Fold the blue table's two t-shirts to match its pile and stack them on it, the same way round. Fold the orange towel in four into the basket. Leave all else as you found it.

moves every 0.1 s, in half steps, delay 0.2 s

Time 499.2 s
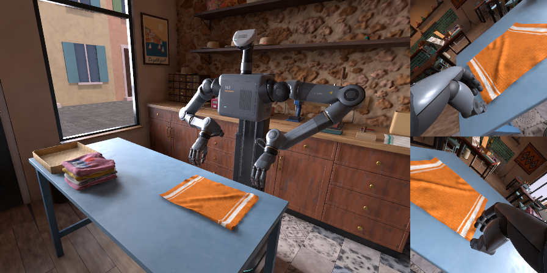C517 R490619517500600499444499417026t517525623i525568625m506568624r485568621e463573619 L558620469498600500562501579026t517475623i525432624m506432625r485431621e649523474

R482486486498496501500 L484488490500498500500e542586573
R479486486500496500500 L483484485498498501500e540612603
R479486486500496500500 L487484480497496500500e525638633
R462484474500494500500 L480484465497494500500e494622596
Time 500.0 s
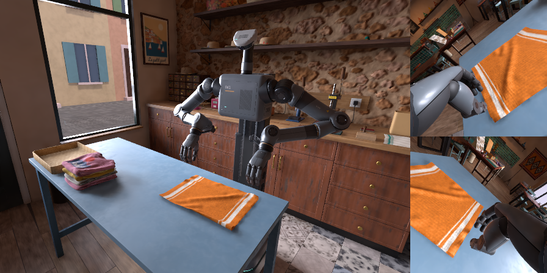C517 R474612506500600499452499412026t517525623i525568625m506568624r485568621e453567612 L547613458498600500557501582026t517475623i525432624m506432625r485431621e651560496

R488496494 L492494493
hold
hold
hold
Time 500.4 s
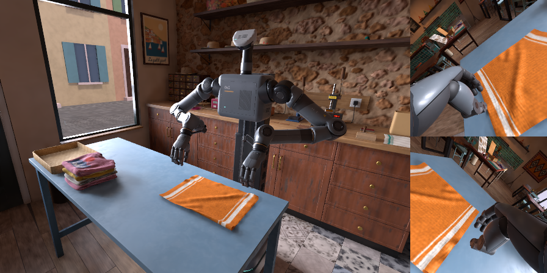C517 R470612502500600499454499411026t517525623i525568625m506568624r485568621e451566610 L544612454498600500557501582026t517475623i525432624m506432625r485431621e648563493

hold
hold
R503502500 L500502500
hold
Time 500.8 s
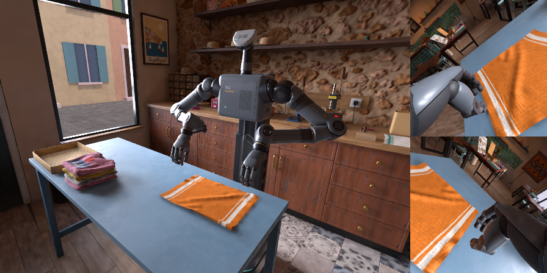C517 R470612502500600499454499411026t517525623i525568625m506568624r485568621e451566611 L544612454498600500557501582026t517475623i525432624m506432625r485431621e648563493

hold
R499500498
B500500502
B500500506
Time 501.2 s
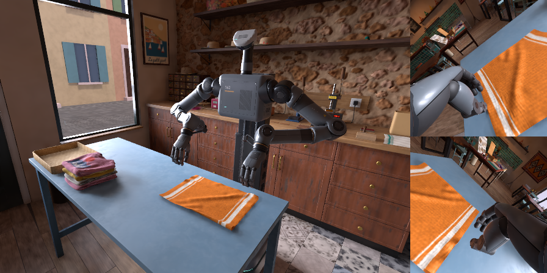C517 R470612502500600499453499411026t517525623i525568625m506568624r485568621e451566610 L543612454498600500557501582026t517475623i525432624m506432625r485431621e648563493

B500500513
B500500521
L502500499500498500500 B500500528
R502500499500498500500 B500500534
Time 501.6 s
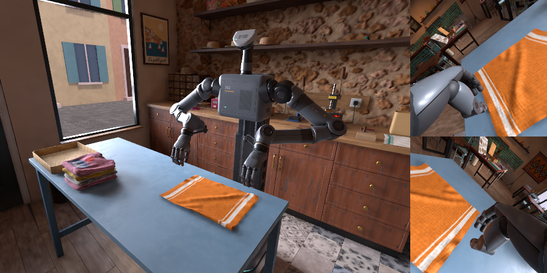C517 R472612499500600498457499410026t517525623i525568625m506568624r485568621e450566607 L547612454498600499554501584026t517475623i525432624m506432625r485431621e650563496

B500500539
L503500501 B500500544
B500500549
B500500555
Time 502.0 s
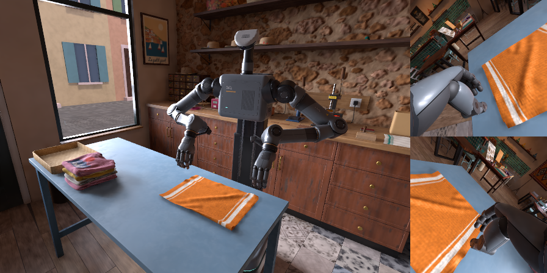C517 R481612489500600498468499405026t517525623i525568625m506568624r485568621e446566593 L561612453498600499543501590026t517475623i525432624m506432625r485431621e658563507

B500500560
B500500564
R502500499 B500500568
B500500572
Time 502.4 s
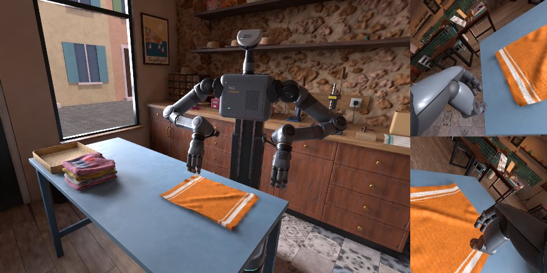C517 R497612476500600499486499401026t517525623i525568625m506568624r485568621e444566573 L582612455498600499526501597026t517475623i525432624m506432625r485431621e668563525

B500500576
B500500579
B500500581
B500500582
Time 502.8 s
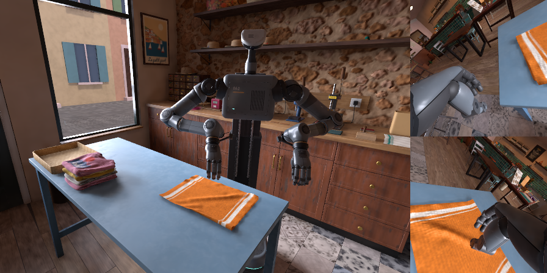C517 R520612464501600499508499400026t517525623i525568625m506568624r485568621e447566546 L608612463499600499504501600026t517475623i525432624m506432625r485431621e675563551

B500500584
B500500585
B500500585
B500500585
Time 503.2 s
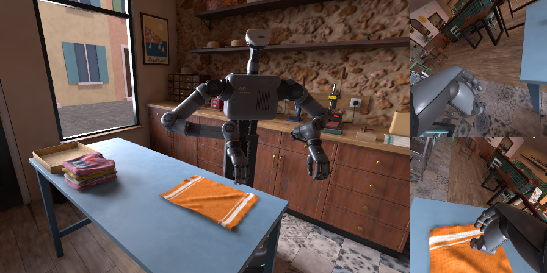C517 R548612457501600499533499406026t517525623i525568625m506568624r485568621e456566518 L633612478499600498478501598026t517475623i525432624m506432625r485431621e677563580

B500500584
B500500583
B500500581
B500500579
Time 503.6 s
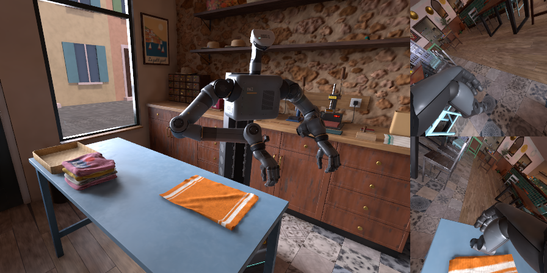C517 R577612457501600499556499417026t517525623i525568625m506568624r485568621e473566493 L654612499499600498454501589026t517475623i525432624m506432625r485431621e670563609

B500500576
B500500572
B500500569
B500500564
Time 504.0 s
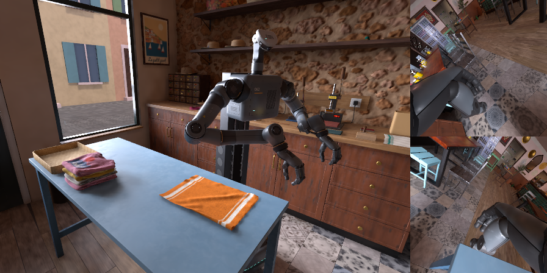C517 R603612464501600499574499432026t517525623i525568625m506568624r485568621e493566475 L668612522500600498435501576026t517475623i525432624m506432625r485431621e658563633

B500500560
B500500555
B500500550
B500500544
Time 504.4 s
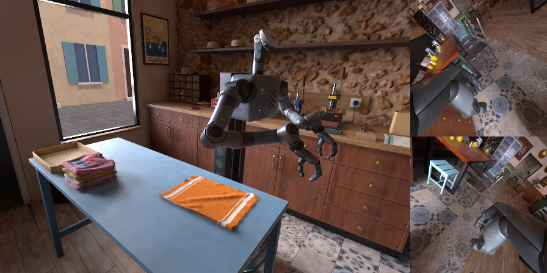C517 R620612472501600500584499445026t517525623i525568625m506568624r485568621e512566464 L675612541500600498423501564026t517475623i525432624m506432625r485431621e645563650

B500500538
R499500498 B500500532
B500500526
L499500498 B500500520
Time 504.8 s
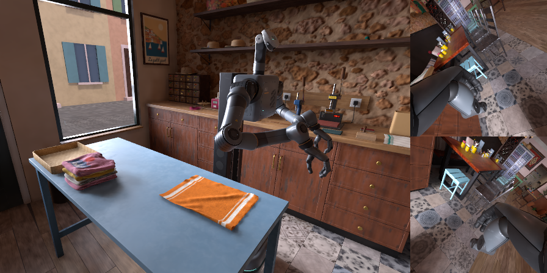C517 R632612481501600500590499457026t517525623i525568625m506568624r485568621e525566459 L677612556500600498416501554026t517475623i525432624m506432625r485431621e634563660

B500500514
R497498499 L501500497 B500500507
B497500502
R499500498 B489500499
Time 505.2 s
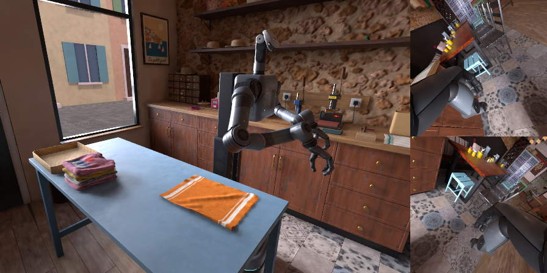C517 R637612485501600500592499462026t517525623i525568625m506568624r485568621e530566457 L678612562501600498413501549026t517475623i525432624m506432625r485431621e630563663

B478500499
B467500500
B457500500
B448500501
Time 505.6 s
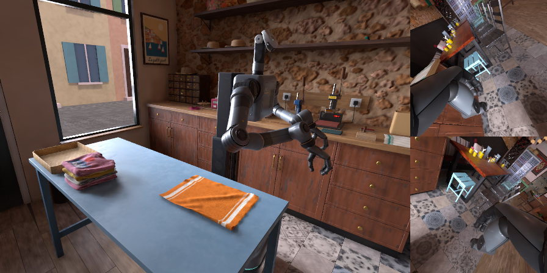C517 R632613488501600500592499462026t517525623i525568625m506568624r485568621e523566462 L673613565500600499413501549026t517475623i525432624m506432625r485431621e623563667

B442500501
B438500501
B436500501
B435500501
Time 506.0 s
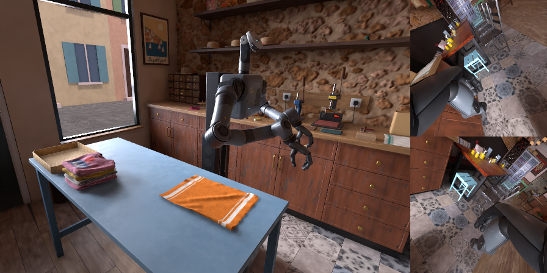C517 R612612501501600500593499462026t517525623i525568625m506568624r485568621e502566475 L653612579501600498413501549026t517475623i525432624m506432625r485431621e602563681

B438500501
B442500501
B448500500
B456500500
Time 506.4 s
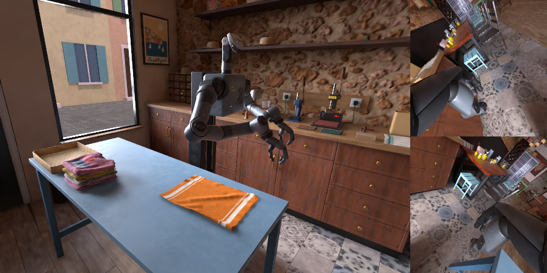C517 R588612517502600500593498462026t517525623i525568625m506568624r485568621e479566490 L629612594501600498413502548026t517475623i525432624m506432625r485431621e579563696

B466500500
B477500500
B489500500
B497500496
